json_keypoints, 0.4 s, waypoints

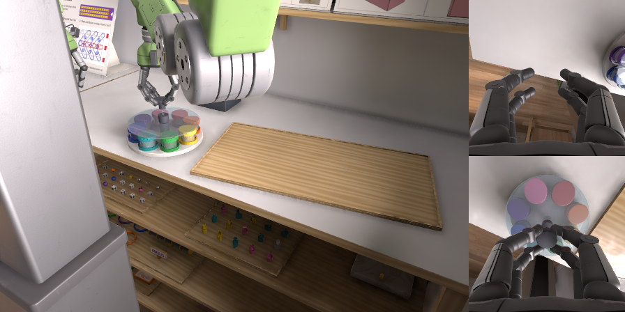R 408 227 921, -1 0 -100, 53 -85 0, 10, tips 19 -13 146, 18 13 145, -18 13 145, -18 -12 146. L 328 495 935, 0 0 -100, 23 -97 0, 40, tips 18 28 147, 18 -28 147, -18 -28 146, -18 28 147. Base. Camera -256 -385 1277, 74 43 -52, 51 -86 1
{"right": {"points": [408.8, 226.9, 1040.6, 400.0, 239.6, 920.6, 416.1, 214.0, 920.6], "thumb": [19.0, -12.8, 145.5], "index": [18.4, 13.4, 145.3], "middle": [-18.4, 12.7, 145.2], "ring": [-18.4, -12.5, 145.7]}, "left": {"points": [328.4, 495.1, 1055.0, 334.8, 466.1, 935.0, 320.8, 524.6, 935.1], "thumb": [18.2, 28.4, 146.6], "index": [18.4, -27.8, 146.8], "middle": [-18.4, -27.6, 146.1], "ring": [-18.4, 28.2, 147.0]}, "base": [0.0, 0.0, 0.000]}

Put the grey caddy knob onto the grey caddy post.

{"right": {"points": [409.5, 226.9, 1038.2, 403.6, 235.6, 918.3, 414.3, 218.7, 918.2], "thumb": [18.3, -4.6, 142.1], "index": [18.4, 0.1, 140.0], "middle": [-18.4, 1.0, 140.5], "ring": [-18.4, 1.7, 139.5]}, "left": {"points": [328.7, 495.8, 1054.5, 335.2, 466.6, 934.5, 321.1, 525.2, 934.6], "thumb": [18.1, 28.5, 146.9], "index": [18.4, -27.4, 146.5], "middle": [-18.4, -27.6, 146.0], "ring": [-18.4, 28.9, 147.2]}, "base": [0.1, 0.1, 0.000]}
